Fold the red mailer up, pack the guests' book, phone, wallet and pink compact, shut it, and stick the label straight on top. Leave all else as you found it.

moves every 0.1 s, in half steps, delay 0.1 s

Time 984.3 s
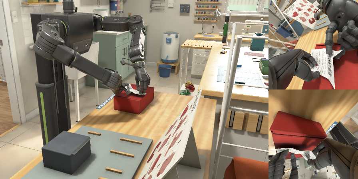C520 R491602545555502583445576534004t513526605i514550605m505537558r492535551l482534546e417540488 L509608549495599509455490589019t513476604i520444605m505444606r492466555l482467550e502534636

Ri498508500m500500502r500499503 Lt502498500
Ri499501500m500500502l500500501 Lt501499500
Ri501497500l500500501
R494500501i501495500l501499502 Lt499501500
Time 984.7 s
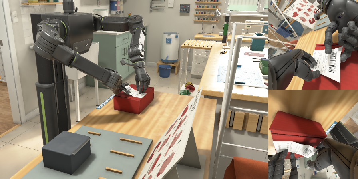C520 R490601545555502583445576534010t513525604i512557605m506537561r492533555l482534548e417540488 L509608549495600509455490589018t515475604i520444606m505444606r492466555l482467550e502534636

R482500501m500500501 Lt498502501
R466498495 L498502503i501495501
R451494486 Lt499501500
R440488470e435504487 L498504503
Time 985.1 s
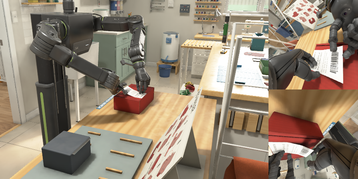C520 R487601544555502583445576534008t513525604i513554605m506537562r492533555l482533550e415540487 L509608549495599509455490589020t513477605i520444606m505444606r492466555l482467550e502534636

R432482454e418500486
R432470444e418492489 Li501495500
R437454441
R445442444
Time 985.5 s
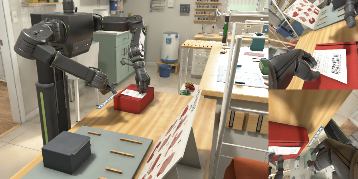C520 R474596534556503583446577534008t513525604i513554605m506537562r492533555l482533550e397538484 L509609549495599509455490589020t513476604i520444605m505445605r492466555l482467550e502534636

R449434445
R459444457 Li500496501
R476466475
L499504504m501500500
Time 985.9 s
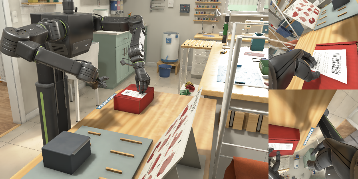C520 R466587526556503583445577534008t513525604i513554605m506537562r492533555l482533550e386537485 L509609549495599509455490589020t513476604i520443605m505444605r492466555l482467550e502534636

Li501497501
hold
Li501498501
L491504506m499500500
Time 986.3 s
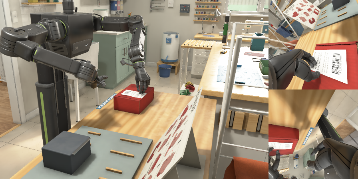C520 R466587526555502583445576534008t513525604i513554605m506537562r492533555l482533550e385537485 L509609549495600509455490589020t513476604i520443605m506445605r492466555l482467550e502534636

L476506512i500498501
L464506518
L456506522
L455506524i501500500
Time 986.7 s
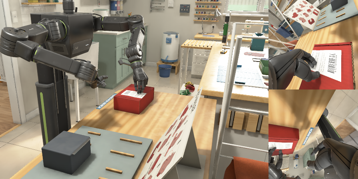C520 R466587526555502583445576534008t513525604i513554605m506537562r492533555l482533550e385537485 L504608551496600508454491589021t513476604i520441606m505445605r492466555l482467550e502533638

L453506523i501502500
L456506522i501503500
L456504522
L456504522i500503500
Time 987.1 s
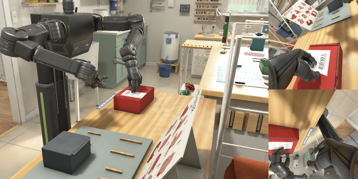C520 R466587526555502583445576534008t513525604i513554605m506537562r492533555l482533550e385537485 L498608554496600508455491589020t513476604i520442606m505445605r492466555l482467550e503533639

L455504524
L456504522
L456504522i500501500
L464504518
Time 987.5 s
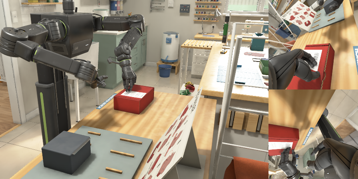C520 R466587526555502583445576534008t513525604i513554605m506537562r492533555l482533550e385537485 L490608557496600508455491589019t513476604i520445606m505445605r492466555l482467550e503533641

L478504513
hold
L495504506
Li500500499
Lm501499500
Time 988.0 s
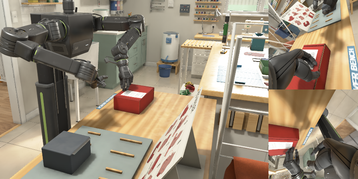C520 R466587526555502583445576534008t513525604i513554605m506537562r492533555l482533550e385537485 L487609558495600509455490589019t513476604i520445605m505445605r492466555l482467550e503533641

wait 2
Rt500494500i500507500 L498482506t500507500i500493500m500492500
Rt500488500i500512500 L499460512t500512500i500486500m500485500
Rt500485500i500516500 L495442534t500514500i500484500m500483500
Rt500489500 L489436559i500491500m500491500
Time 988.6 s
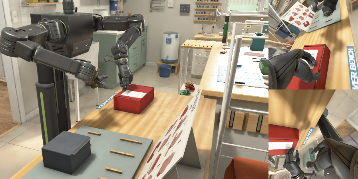C520 R466587525555502583445576534017t513519605i513560605m506537562r492533555l482533550e385537485 L487606559495599509455490589032t513482604i520438605m506437605r492466555l482467550e504532642

L485436581m500498500e505448571
L485438591
L484438592
L484440592
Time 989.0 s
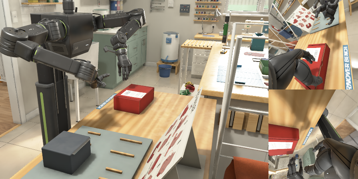C520 R466587526555502583445576534033t513509605i513571605m506537562r492533555l482533550e385537485 L485595571496600509455490589050t513492604i520429605m506429605r492466555l482467550e504523654

L484440592
L484444588
L488460563e482470561
hold
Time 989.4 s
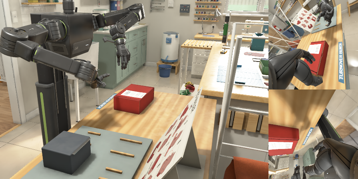C520 R466587526555502583445576534033t513508605i513571605m506537562r492533555l482533550e385537485 L482584587496600508455491589050t513492604i520429605m506429605r492466555l482467550e502516671

hold
hold
hold
L509508484t500496500i500504500m500503500
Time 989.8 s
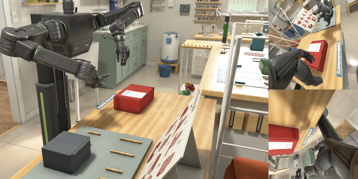C520 R466587525555502583445576534033t513508605i513571605m506537562r492533555l482533550e385537485 L481582591495599509455490589050t513492604i520429605m506429605r492466555l482467550e501514675

L522516464t500491500i500509500m500508500
L537524440t500487500i500513500m500512500
L545528426t500489500i500511500m500512500
L550530420t500494499i500503500m500503499
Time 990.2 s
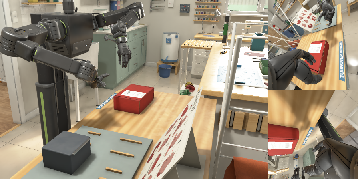C520 R466587526555502583445576534033t513508605i513571605m506537562r492533555l482533550e385537485 L485584585495599510455489589034t513484605i520438605m506437605r492466555l482467550e503516669

L550532420t500501500i500500501m500501500e507524428
L550532420t500500499i499500500m500501500
L550532420t501488497i499507498m499507498r500500499l500500499
L549530417t500499501i500503500m500501501r500500501l501500500
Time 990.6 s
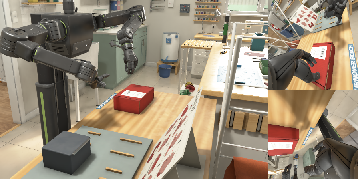C520 R466587526555502583445576534033t513508605i513571605m506537562r492533555l482533550e385538485 L494590570495599510455488589025t513479604i520441606m506442605r492466555l482467550e504520656

L551530418t500497500i500502500m500501500r499500500l501500500
L549532417t501489496i500507498m500506498r500500498l500500498
L545536419t500502500i500499500m500500501r500500501l499500500e484536421
L532542427t499506502m500498501r500500501l500500501e482542424
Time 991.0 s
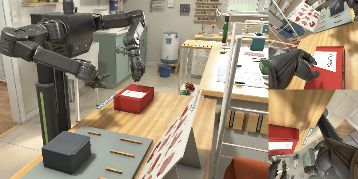C520 R466587526555502583445576534033t513508605i513571605m506537562r492533555l482533550e385538485 L504597553494599510455488589007t514468602i519449604m505448603r492466554l482467549e503528639

L519548437e480546433
L507546453e482544447
L501542468t500501500
L499532484
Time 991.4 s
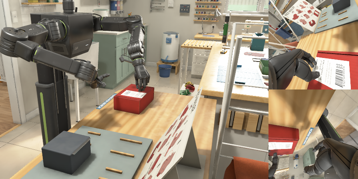C520 R466587525555502583445576534033t513508605i513571605m506537562r492533555l482533550e385538485 L508605542494599510455488589020t512477605i519444605m505445605r491466556l482467550e499535629

L498526496
L499516502
hold
Li501499501
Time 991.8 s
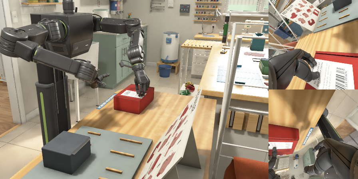C520 R466587526555502583445576534033t513508605i513571605m506537562r492533555l482533550e385538485 L508609540495599509455490589020t512477604i519445605m505445605r491466556l482467550e499538628

hold
Lm500499501
hold
hold
Li501497501
hold
hold
L496504505i501496501
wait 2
L496506505m500499500
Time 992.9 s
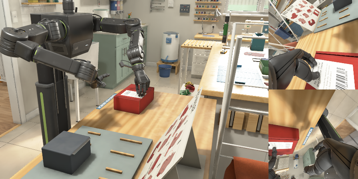C520 R466587526555502583445576534033t513508605i513571605m506537562r492533555l482533550e385538485 L508609540495600509455490589019t512477604i520446605m505445605r491466556l482467550e499537628

L484506511i501496502
L471506516
L461506519i501496501
L457508521
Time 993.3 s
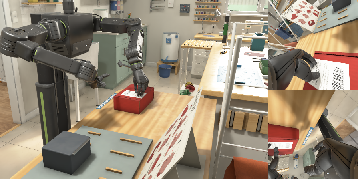C520 R466587526555502583445576534033t513508605i513571605m506537562r492533555l482533550e385538485 L505608541496600508454491589022t512477604i520442606m505444605r491466556l482467550e499536630

L457508521i501500500m500501500
L457508521
L456508522i500502500
L456506522i500503500
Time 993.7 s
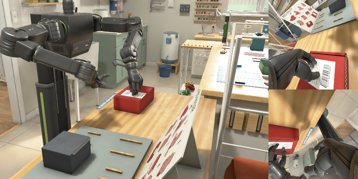C520 R466587526555502583445576534033t513508605i513571605m506537562r492533555l482533550e385538485 L498608544496600508454491589022t512477604i520440606m505445605r491466556l482467550e500535632

L456506522i500504499
L457506521i500505499
L459506522
L462506521
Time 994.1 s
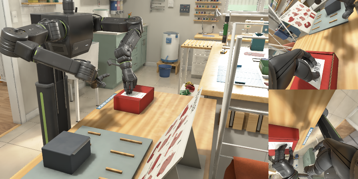C520 R466587526555502583445576534033t513508605i513571605m506537562r492533555l482533550e385538485 L491608547496600508455491589020t512477604i520444605m505445605r491466556l482467550e501535633

L474504515i500501500
hold
L494506505
hold
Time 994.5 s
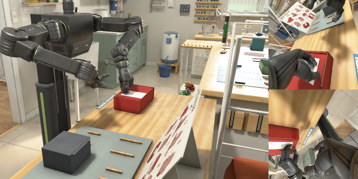C520 R466587526555502583445576534033t513508605i513571605m506537562r492533555l482533550e385538485 L487609549495600509455490589019t512477604i520446605m505445605r491466556l482467550e501535633

Lm500499500
Li501499500
L496504505
L498496503500500500500t500503500i501496501m500496501
L498478506502500501500t500509500i501489501m500489501
L495456516t500514500i501481500m500482500
L494442545i500486500m500488500
L490438577i499494500m500495500
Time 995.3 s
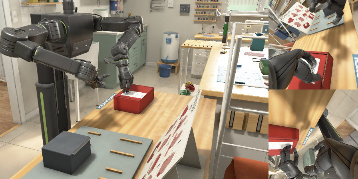C520 R466587525555502583445576534033t513508605i513571605m506537562r492533555l482533550e385538485 L487605549495599509455490588038t512485605i521435606m505434606r491466556l482467550e501533634

L489438602i499500500e515448586
L490440610m500501500e511446596
L489440612
L488442610
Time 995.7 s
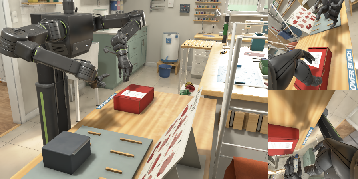C520 R466587526555502583445576534033t513508605i513571605m506537562r492533555l482533550e385538485 L486594565495600509455490589050t512492604i520429605m505429606r491466556l482467550e504524649

L488442610
L490444604
L492462574
hold
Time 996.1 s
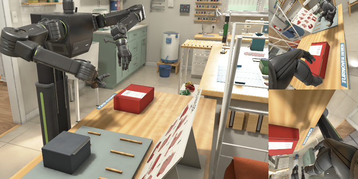C520 R466587526555502583445576534033t513508605i513571605m506537562r492533555l482533550e385537485 L484584584496600508455490589050t512492604i520429605m505429606r491466556l482467550e503518669

L497496510
hold
hold
hold
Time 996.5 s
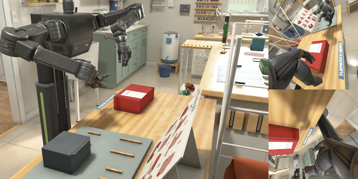C520 R466587525555502583445576534033t513508605i513571605m506537562r492533555l482533550e385537485 L483582588495599509455489589050t512492604i520429605m505429606r491466556l482467550e502516674

hold
hold
hold
hold
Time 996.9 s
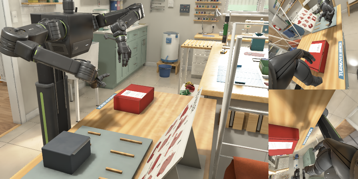C520 R466587526555502583445576534033t513508605i513571605m506537562r492533555l482533550e385537485 L483582588495599509455489589050t512492604i520429605m505429606r491466556l482467550e502516674

hold
hold
hold
hold
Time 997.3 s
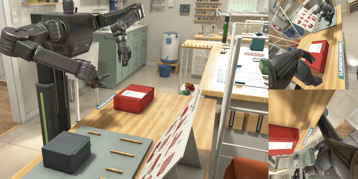C520 R466587526555502583445576534033t513508605i513571605m506537562r492533555l482533550e385537485 L483582588495599510455489589050t512492604i520429605m505429606r491466556l482467550e502516674

hold
hold
hold
hold
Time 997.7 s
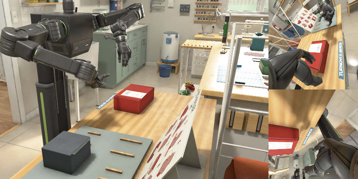C520 R466587526555502583445576534033t513508605i513571605m506537562r492533555l482533550e385537485 L483582588495599509455489589050t512492604i520429605m505429606r491466556l482467550e502516674

done
